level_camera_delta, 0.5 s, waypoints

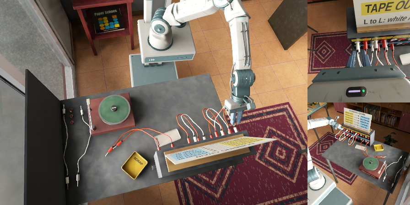R 424 848 260, 14 82 -55, -97 1 -24, 19. Camera 1020, 5 93 38, 100 -5 0

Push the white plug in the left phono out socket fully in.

R505505498500500500500
